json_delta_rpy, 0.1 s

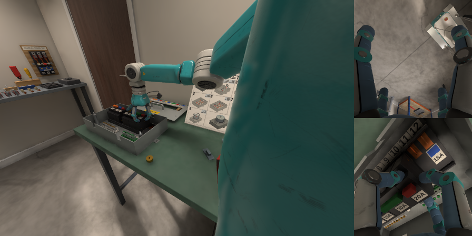R 521 -433 79, 3 1 -100, -1 100 1, 40, tips 0 -25 121, 21 0 122, 0 29 122, -100 0 104. L 490 220 449, 0 0 -100, 0 -100 0, 126, tips 0 73 123, 73 0 123, 0 -73 123, -73 0 123. Base. Head -60 30. Camera 118 -77 368, 43 -75 -50, -87 -50 0

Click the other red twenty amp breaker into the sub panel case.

{"right": {"grip": 0.20, "ring": {"ring_x": 1.4, "ring_y": 0.0, "ring_z": 0.8}}}
